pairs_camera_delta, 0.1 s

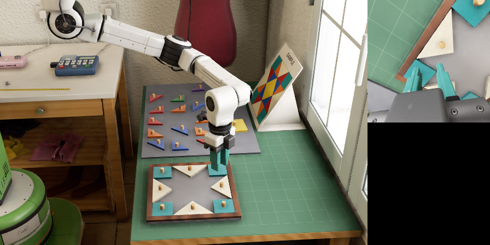R 112 129 1438, 3 86 51, -67 39 -63, 30. Base. Camera 1652, -3 -86 -51

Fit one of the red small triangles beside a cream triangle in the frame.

position x=-6 y=-28 z=+48 rotation rx=-0.1 ry=-2.5 rz=-1.5 | base forward=+0 left=+0 turn_left=+0.0
